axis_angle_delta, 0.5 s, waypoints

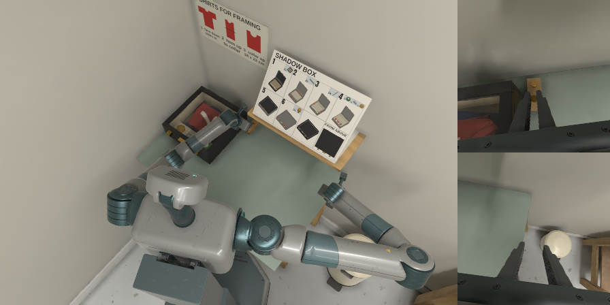R 392 -498 160, 31 -15 -94, -42 -91 1, 42. L 789 -28 70, 51 -25 -83, -44 -90 0, 13. Base. Camera -207 -286 1565, 46 19 -87, 23 -97 -9

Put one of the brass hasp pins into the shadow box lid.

right position: 0.0 0.0 0.0; rotation: -0.35 -0.94 0.04 0.1
left position: -15.9 8.6 7.6; rotation: 0.08 0.10 -0.99 0.5; gripper: 0.0
base: 0.0 0.0 0.0
